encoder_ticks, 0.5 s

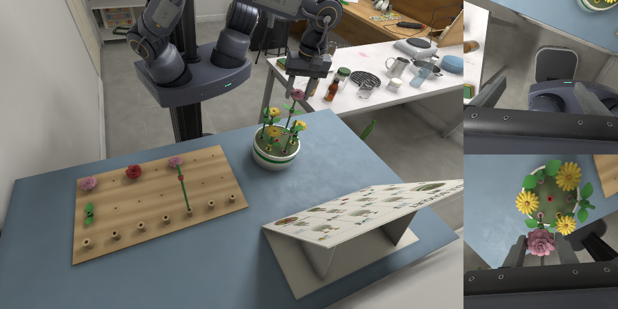R joints -28 54 13 61 -27 80 84, 525 63 237, 0 0 -100, -64 -77 0, 45. L joints -32 -8 -6 110 -19 87 28, 297 194 350, 0 0 -100, 0 -100 0, 110. Torso joints 574. Camera 863 -456 632, -49 41 -76, 59 81 6
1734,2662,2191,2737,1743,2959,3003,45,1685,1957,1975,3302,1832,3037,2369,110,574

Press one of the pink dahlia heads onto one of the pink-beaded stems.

1742,2676,2184,2764,1740,2916,3008,35,1685,1958,1974,3301,1832,3036,2368,110,574
